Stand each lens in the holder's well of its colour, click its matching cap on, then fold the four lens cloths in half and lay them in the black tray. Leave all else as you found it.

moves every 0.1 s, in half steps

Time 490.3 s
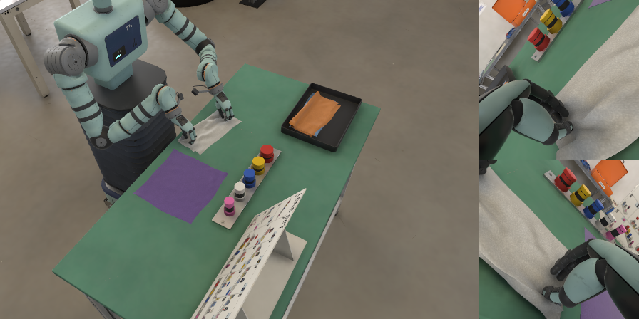C549 R449768509500600500575500434018t513523604i518554605m503554605e368754498 L483769540500600500425500566007t513469603i518450604m503449605e459741628

Ri500501500 Lt500503501
Lt500502501
hold
Lt500502500
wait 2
R497498501t499499501 Lt500501501
R497496501m500501501 L498494499
R499492502 L498490499t500501501i500498501m500499501
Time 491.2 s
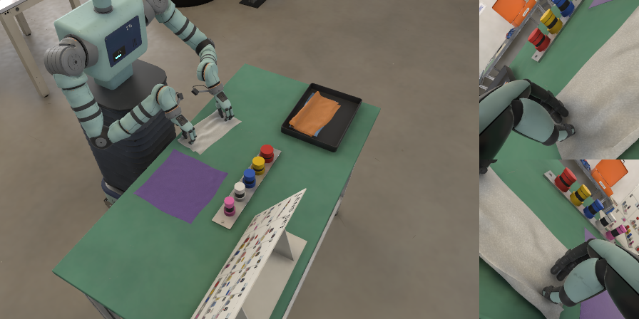C549 R449768509500600500575500434019t512523605i518555605m503555605e368754498 L483768540500600500425500566012t513473604i518449605m503449605e459741628

R499486502m500501500 L497488501t500503500i500497501m500497500
R497482501t500500499 L497484501t500503500i500496501m500496500
R496482500i500501500m500501499 L497482501i500498500m500498500
R493482501498500499500t501500499 L496482505t500502500i500498500m500498500
R490480502496500498500t501498500i500502500m500502500 L494482508498500499500t500502500i500498500m500498500
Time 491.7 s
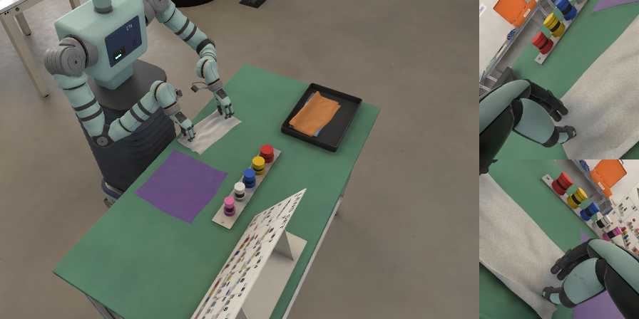C549 R448764510501600500575499434021t512523604i518556605m503556605e368755500 L483764541500600500425500566019t513476604i518445605m503445605e459740628

R483480503495498496500i500502500m500502500e494500495 L489484514t500502500
R479482503495498496500t500497500i500503500m500503500 L482486518497498496500t500502500i500498500m500498500
R479484503495498496500t500497500 L481488520t500502500i500498500m500498500
R479486503495498496500i500502500m500502500 L481490520497498496500t500502500i500498500m500498500
R484490501497498496500 L481490522497498496500t500503500i500498500m500498500
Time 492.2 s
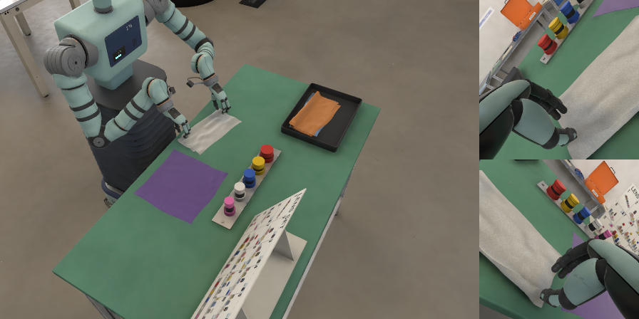C549 R443760510505600496576493436027t513519604i518559605m503560605e365756500 L479761546503600497424504565024t513479604i518442606m503442605e457741633

R491494500497498496500i500501500 L482490523497498496500i500498500m500498500e493500523
L483492521497498496500e496498522
R497498501 L485492517e494502517
L489494513499500497500t500501500i500499500m500499500
L493494505
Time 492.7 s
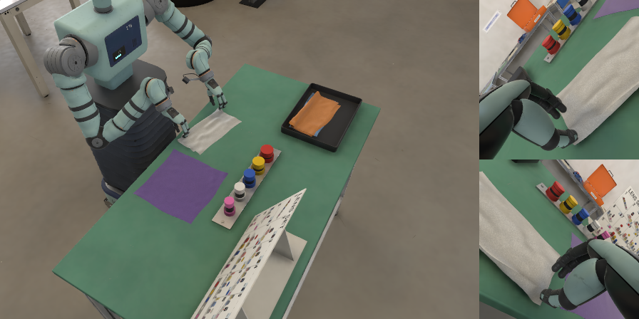C549 R442760510506600495577492436028t513519604i518560605m503560605e364755498 L475760550506600495424508564028t512481604i518440606m503440605e455742638

L495496502
hold
hold
R499500502 L497500501
R498504504 L497504501
R498512504 L497512501
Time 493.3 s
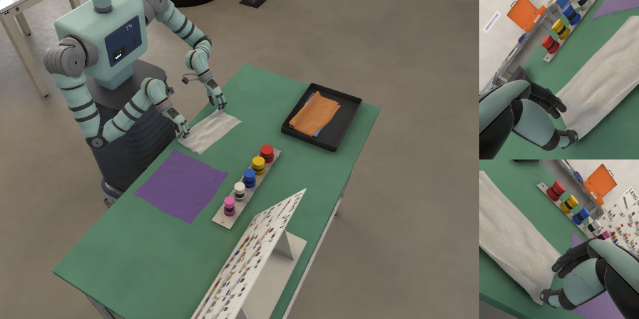C549 R443761510506600495577492436028t513519604i518560605m503560605e363755498 L475761550506600495424508564029t512481604i518440606m503440605e455742638

R497518505 L497518501
R497518505 L496520500
R497518505 L496520498
R498518504 L498516499
R499514502 L497512501
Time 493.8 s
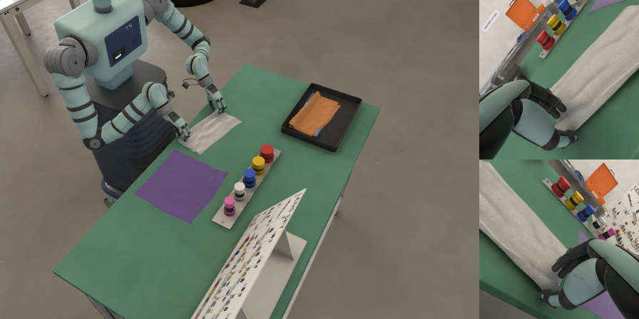C549 R442767511506600495577492436028t513519604i518560605m503560605e361755496 L475767550506600495424508564029t512481604i518440606m503440605e453743639

R499510502 L497510501
R497508501e501496489 L497508501
R497504501 L497504501
R498502499 L498502499
L500502500
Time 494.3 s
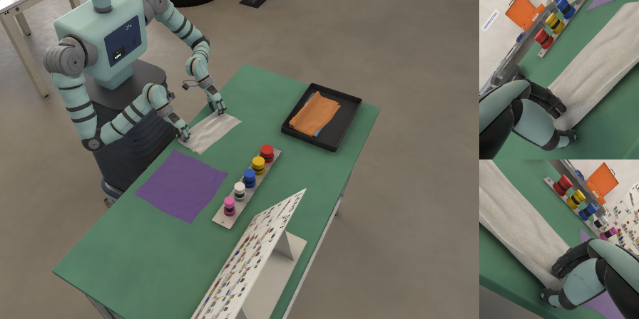C549 R442768512506600495577492436027t513520604i518560605m503560605e361755495 L475768550506600495424508564028t512481604i518440606m503440605e452743640

Rt500502500i500497500m500498500 Lt501498501i500504500m500503500
R501502498t500504500i500495500m500495500 L501502498t501496500i500506500m500505500
R504502497i500495500 L504502495i500506500
R505502494i500495500m500495500 Lt500494500i500506500m500505500
R506502492t500505500i500495500m500495500 L505504494i500506500m500505500
R506502492t500506500i500495500m500495500 L508504493i500506500m500505500
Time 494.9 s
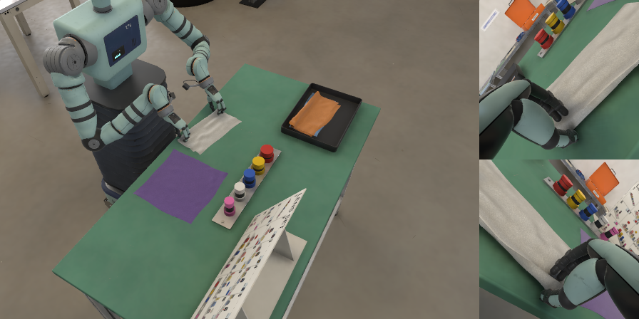C549 R443768511506600495577492436023t513518605i518554605m503555605e362755494 L475768550506600495424507564023t512481605i518447606m503445605e453743639

R508504493t500507500i500495500m500495500 L508504493t501491499i500507500m500505500
R509504491t500509499i500494500m500495500 L508504493t501489499i500507500m500505500
R507504490t500511499i500494500m500495500 L510504494t501488499i500507500m500505500
R507504490t501512499i500494500m500495500 L510504494t501489499i500507499m500505500
R506504492t501511499i500494499m500495500 L508504493t501489499i500507498m500506500
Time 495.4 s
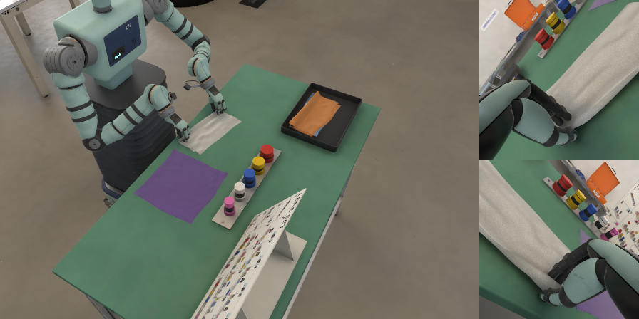C549 R444768510506600495577492436013t512520606i518546606m503546605e363754494 L476768549506600495424507564012t512480606i518457606m503453606e454743638

R506504492t501511499i500494499m500495500 L508504493t501488499m500506500
R508504493t501512499i500494499m500495500 L508504493t501487499m500506500
R506504492m500495500 Lt501488499m500505500
Rt501513499m500495500 Lt501487499
Rt501514498 Lt501486498
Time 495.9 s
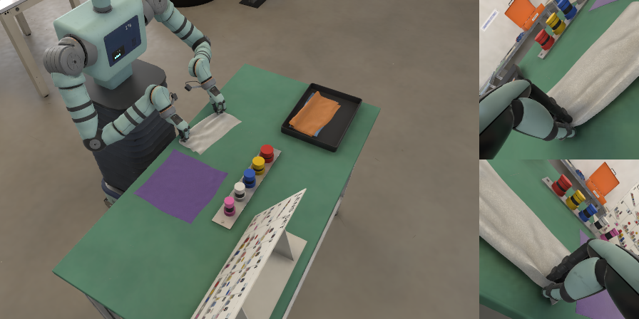C549 R445768509506600495577492436002t512524606i518539604m503540606e363754493 L477768548506600495424507564001t512475607i518461604m503460606e454743637

R502504496t500514498 Lt501484498
Rt500516498 Lt501486496i499503499m501503498
Rt500512497i499501500 Lt502482494i499506497m501505497
Rt501517495i499497499m501497498 Lt502479494i499508497
Rt501521494i499493497m501495497
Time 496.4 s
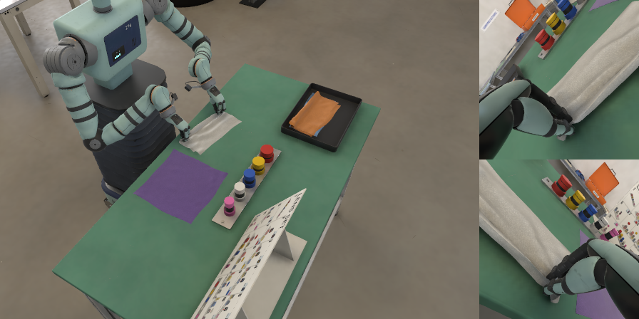C549 R445768509506600495577492436000t512528607i518541605m503539606e363754493 L477768548506600495424508564000t512472607i518461604m504461606e454743637

hold
Ri499493497
hold
hold
R502502496 L503502499
R502500496 L503500499
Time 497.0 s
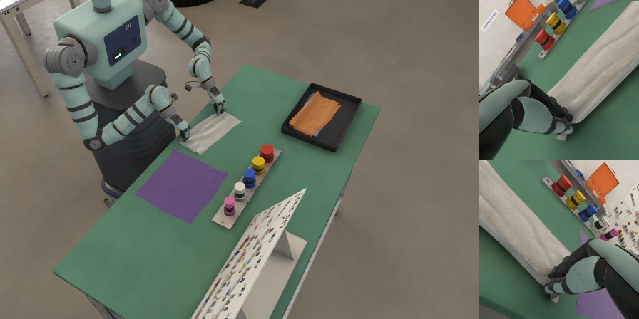C549 R445768509506600495577492436000t513529607i517541605m504539606e363754493 L477768548506600495424508564000t512470607i520461605m503461606e454743637

R502498496 L503498499
R501494498 L501494498
R499488497 L500488500
R498484499 L499482502
R498480499 L498480499
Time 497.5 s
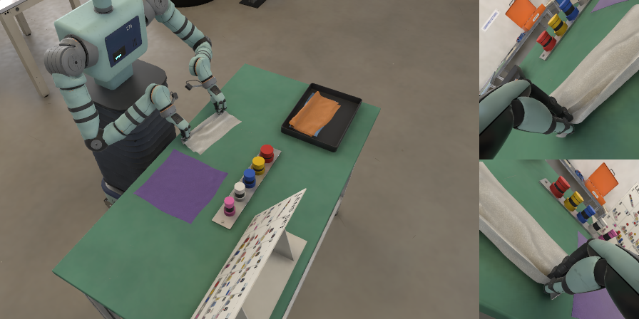C549 R446766509506600495577492436000t513530607i517541605m504540606e364754494 L478766547506600495424508564000t512470607i520460605m503461606e455743637

R501478498 L501478498
R504476497e513496500 L502476496498498499500
R504476495 L502476496
R504476495500498500500 L502474496
R504474495 L504474497e513492491
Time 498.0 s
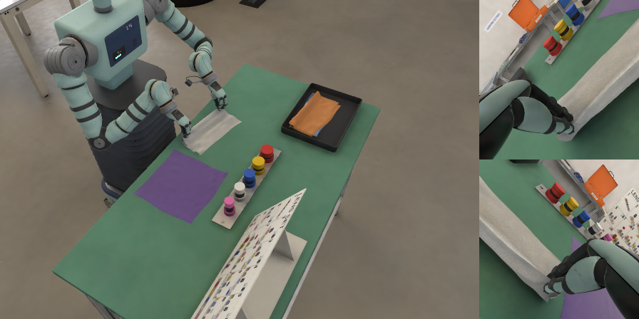C549 R447760508506600495577492437000t513530607i517541605m504540606e367754496 L479760546506600494423508563000t512470607i520460605m503461606e456742635

R503476495498498499500 L504476497500498500500e513492491
R502480496 L501480498
R501486498 L501486498
R501490498 L500490500
hold
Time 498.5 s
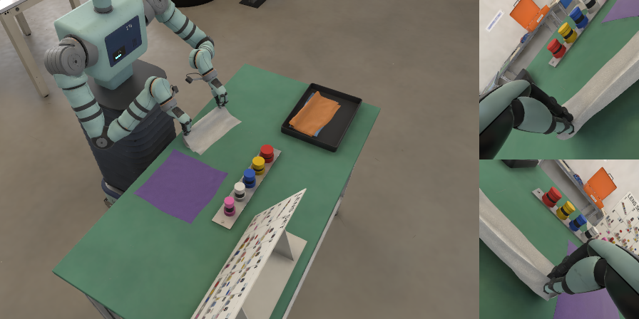C549 R448756507507600494578491437000t513530607i517541605m504540606e369754497 L480756546506600494423508563000t512470607i520460605m503461606e458741633

hold
L498498499
hold
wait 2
R499496502 L499494502
R500492500 L499492502
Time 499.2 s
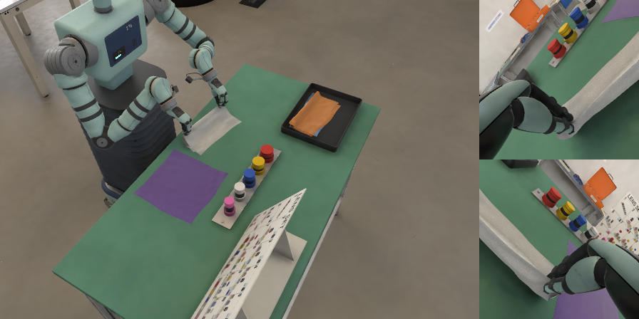C549 R448756507507600494577491437000t513530607i517541605m504540606e370754497 L480756546506600495423508563000t512470607i520460605m503461606e458741633

R501486498500498500500 L499486502499498497500
R501482498 L499482502499496497500
R504476497499496497500 L499476502
R504472497 L499470502500496500500
R504470495500496500500 L499470502500494500500
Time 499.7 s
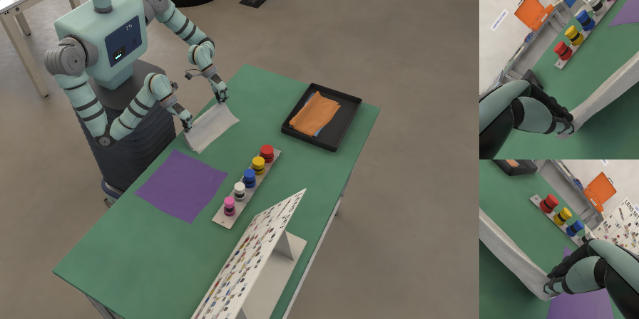C549 R450750506508600494579490440000t513530607i517541605m504540606e372753498 L480750546507600494420509560000t512470607i520460605m503461606e459740631

R506468496500494500500e522494500 L500470500
R508468497498494499500e521492497 L500468500499496497500
R509468495498496499500e521492502 L500468500499494497500
R509468495499496497500e522492500 L502468501499494497500
R509468495497496496500 L504468500499496497500
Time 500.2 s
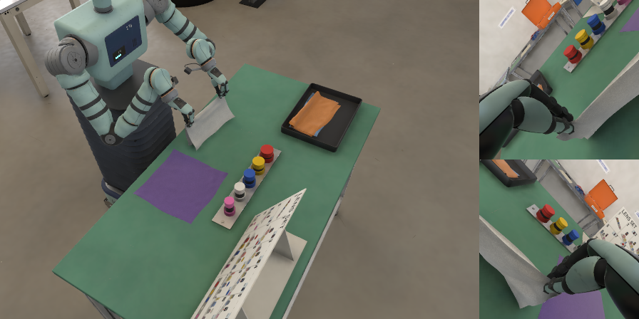C549 R453742505509599494582489444000t513530607i517541605m504540606e378751499 L481742546509599494418511556000t512469606i520460605m503461606e460740626

R514468494497494496500 L507466499499496497500
R517468493497494496500 L507466499497494496500
R517468493497496496500 L508468497497494496500
R517468493497496496500 L511468496497496496500
R520470492496494494500e521476466 L513472495498496495500
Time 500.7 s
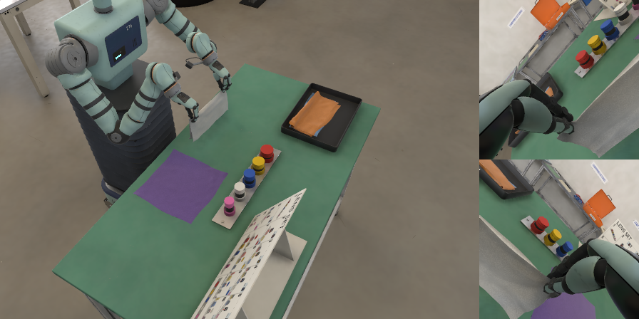C549 R458734503513599492584485448000t513530607i517541605m504540606e385748499 L484734545512599492416515552000t512469606i520460605m503461606e462738621

R523474489496496494500e517470446 L517474493498496495500
R525478485496496494500e516470452 L520476490496496494500
R529480485496496494500e516474463 L525480490496496494500
R532480484496498494500e516480477 L528480489496496494500
R532480484497498492500e514480480 L530482488495498493500
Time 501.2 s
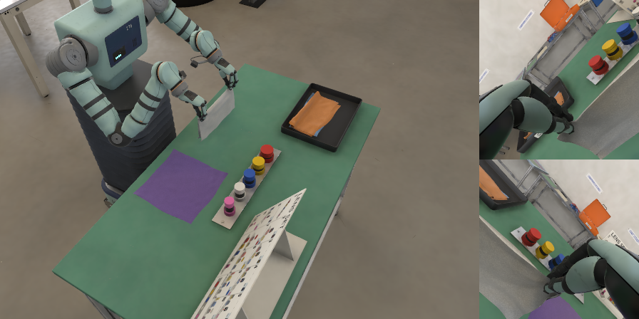C549 R467729499518598489585479451000t513530607i517541605m504540606e390741489 L492729542518598490415521548000t512469606i520460605m503461606e465735619

R531482486497496492500e512478475 L528482487495498493500
R531484486496496494500e511476472 L526482488496498494500
R526484488496498494500e510478476 L522484491496498494500
R519486489496498494500 L517488493496498494500
R512490493 L512490495
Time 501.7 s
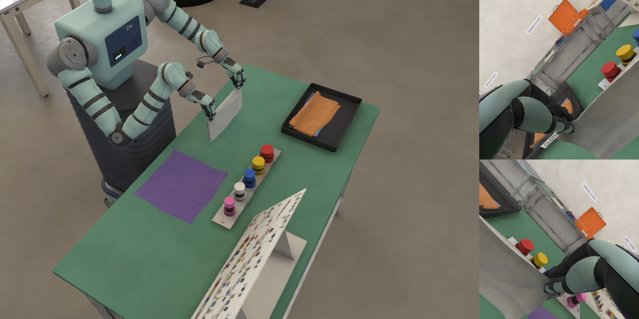C549 R475726495524596487585473454000t513530607i517541605m504540606e394736483 L499726539523596487415527546000t512469606i520460605m503461606e468731618

R506494496 L506492496
R503494499
L499496502
hold
hold
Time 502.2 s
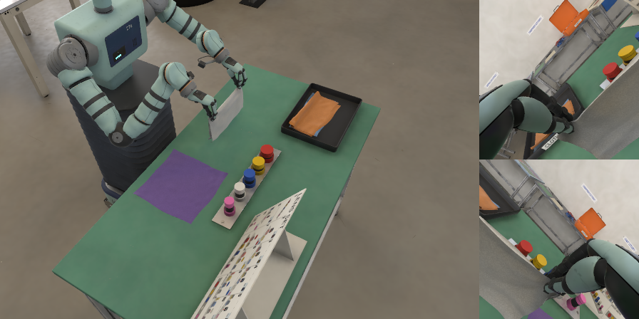C549 R476725495524596487585473454000t513530607i517541605m504540606e394735483 L500725539524596487415527546000t512469606i520460605m503461606e469730618

hold
hold
R497498501
hold
hold
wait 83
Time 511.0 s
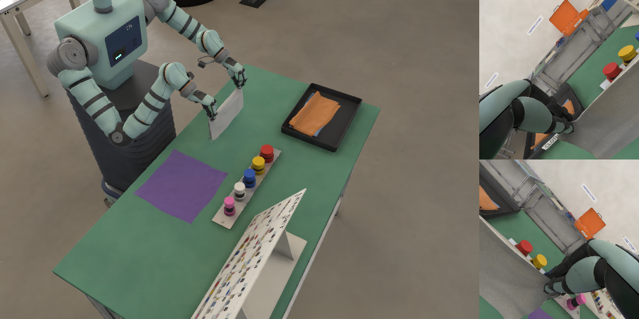C549 R476725495524596487585473454000t513530607i517541605m504540606e394735483 L500725539524596487415527546000t512469606i520460605m503461606e469730618

B502505500
B507514500
B512524500
B516533500
B520542500
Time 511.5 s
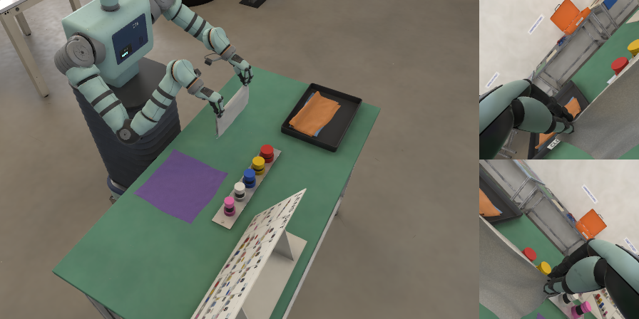C549 R484725501524596487585473454000t513530607i517541605m504540606e403735489 L508725545524596487415527546000t512469606i520460605m503461606e478730625

B523549500
B526554500
B527558500
B528559500
B528558500
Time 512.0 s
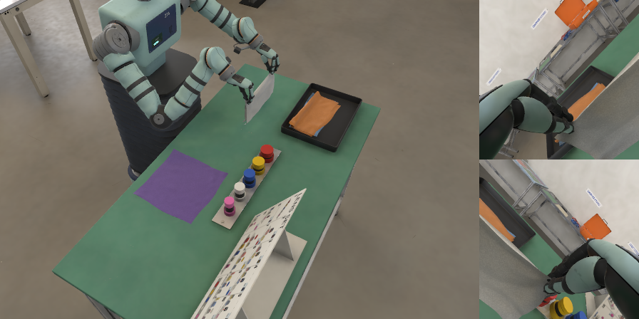C549 R511725520524596487585473454000t513530607i517541605m504540606e430735508 L535725564524596487415527546000t512469606i520460605m503461606e505730643

B526555500
B524550500
B521544500
B517535500
B513526500
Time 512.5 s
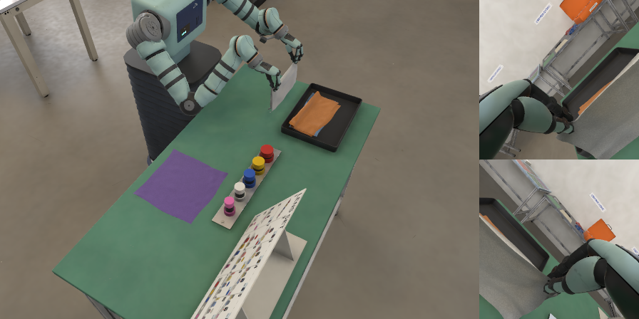C549 R535725538524596487585473454000t513530607i517541605m504540606e453735524 L559726582523596487415527546000t512469606i520460605m503461606e528730660

B508516500
B503507500
hold
hold
hold
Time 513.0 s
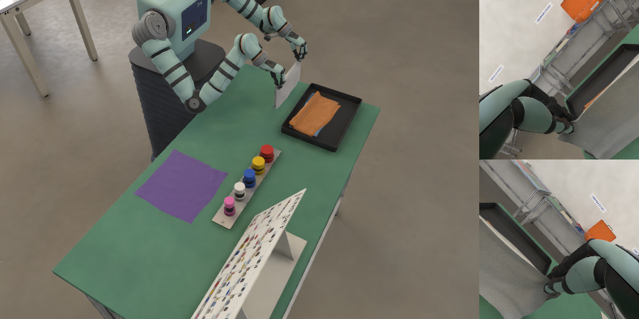C549 R538725540524596487584473454000t513530607i517541605m504540606e457735527 L562725584524596487416527546000t512469606i520460605m503461606e532730663

hold
hold
hold
hold
hold
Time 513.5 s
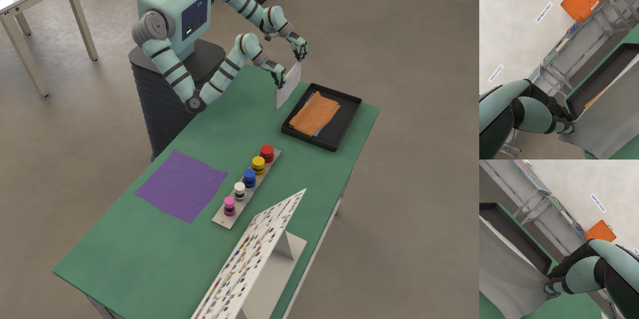C549 R539725540524596487585473454000t513530607i517541605m504540606e457735527 L563725584524596487415527546000t512469606i520460605m503461606e532730663

hold
hold
hold
hold
hold
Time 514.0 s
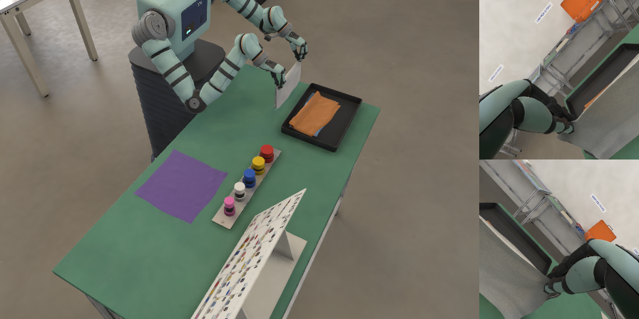C549 R539725540524596487585473454000t513530607i517541605m504540606e457735527 L563725584524596487415527546000t512469606i520460605m503461606e532730663

hold
hold
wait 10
R501498498 L501498498
R504498495 L505498498
R510500494 L512500495
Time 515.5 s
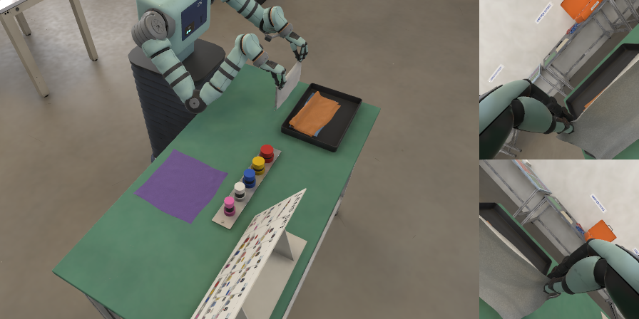C549 R539726539524596487585473454000t513530607i517541605m504540606e457735527 L563725583524596487415527546000t512469606i520460605m503461606e532730663

R516504490 L518504491
R524506487 L522506486
R527506486 L525506485
R526506484 L528506484
R526506484 L528506484
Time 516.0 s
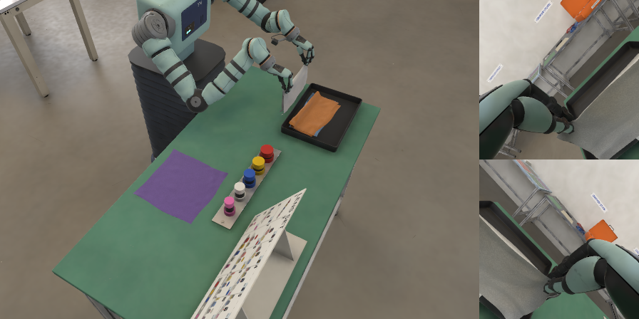C549 R546728536524596487585473454000t513530607i517541605m504540606e459732525 L570728580523596487415527546000t512469606i520460605m503460606e534727661

R528506484 L528506484
R525506485 L525506485
R523508485 L525506485
R522508486 L522508486
R519512489 L518512491
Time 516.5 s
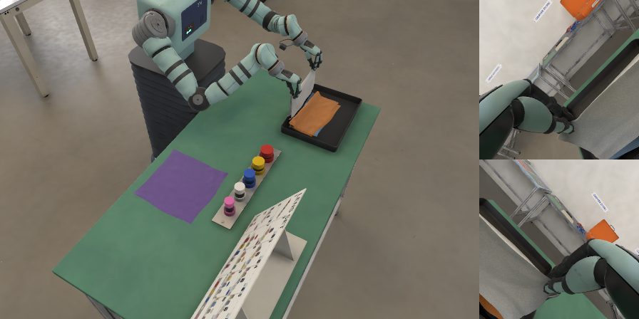C549 R554731531524596487585473454000t513530607i517541605m504540606e461728523 L578731575523596487415527546000t512469606i520460605m503460606e535725659

R513516491 L514516494
R512516495e503492495 L512518493500502500500
R510516494502502501500e503492495 L511516492
R511518492 L512516495502500501500
R512516493 L512516493
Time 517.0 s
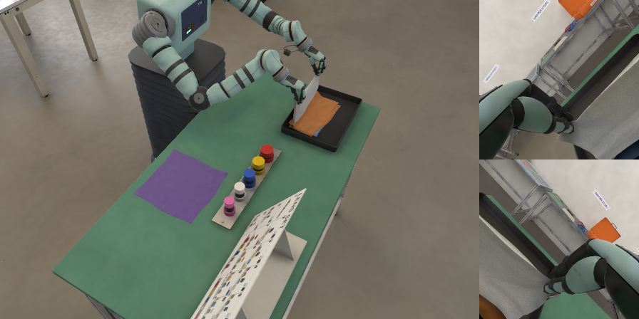C549 R558737529523597487584474453000t513530607i517541605m504540606e462727523 L582736573523597488415526547000t512469606i520460605m503460606e536725658

R513514491 L513514491
R514512489502500501500 L515512492500500500500
R516512490 L517512493
R518510491 L518512491
R516510490 L516510490500500500500
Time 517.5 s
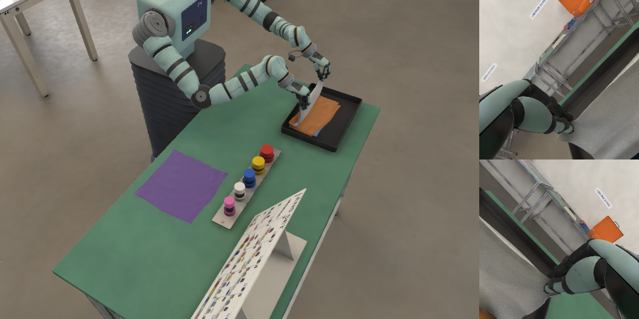C549 R563741526522597488585475453000t513530607i517541605m504540606e464725523 L587741570522597488415525547000t512469606i520460605m503460606e536724656

R516510490500498500500 L516510490
R516512490 L515512492502500501500
R513512491500500500500 L513514491
R512514493 L513514491
R512516493500500500500 L512514493
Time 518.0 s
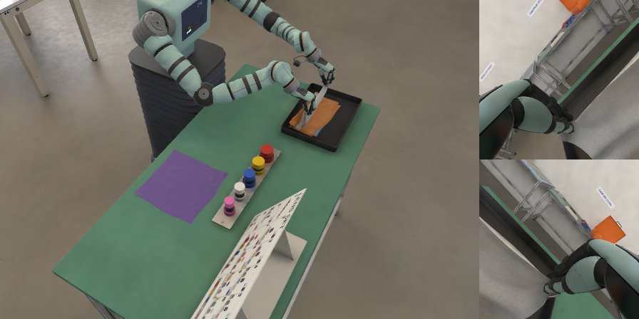C549 R568745524522597488585475453000t513530607i517541605m504540606e467723524 L592746568521597489415524547000t512469606i520460605m503460606e536722652

R512518493 L512516495
R510516494 L512518495
R510516494 L512518495
R511516492 L511516492
R512514493 L511514492498500499500
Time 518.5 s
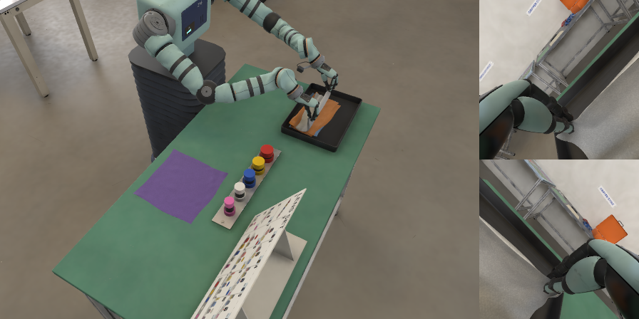C549 R572751522522597488585476453000t513530607i517541605m504540606e469722526 L596751565521597489415524547000t512469606i520460605m503460606e536721649

R512514493 L512512495
R511512492499500497500 L512512495
R511510492 L512510493499500497500
R512510493499500497500 L512510493
R512510493 L512510493
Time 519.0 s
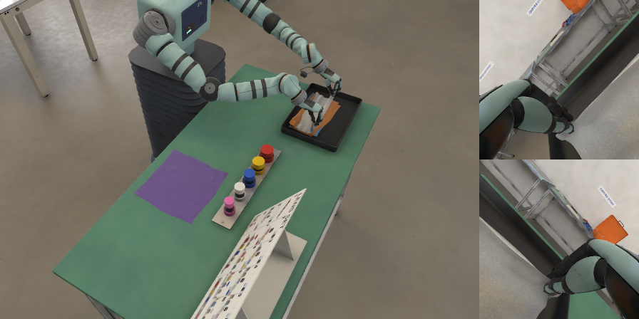C549 R576756519523597488585474453000t513530607i517541605m504540606e472720528 L600755563522597488415525547000t512469606i520460605m503460606e536720646

R512510495498500499500 L512510493499500497500
R512508495499500497500 L512508495
R511508492499500497500 L510508494498500499500
R510508494 L510508494498500499500
R509508495 L510508494499500497500
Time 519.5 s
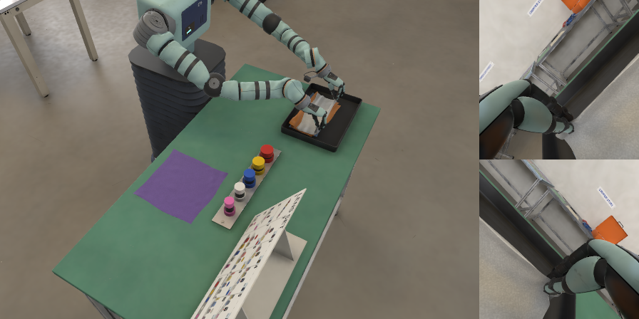C549 R580759517524596487584473454000t513530607i517541605m504540606e475717531 L604759561523596487416527546000t512469606i520460605m503460606e535718642

R507508495 L509508495
R508508493 L509508495
R509508495 L509508495
R509508495 L507508495
R506508496 L507508495
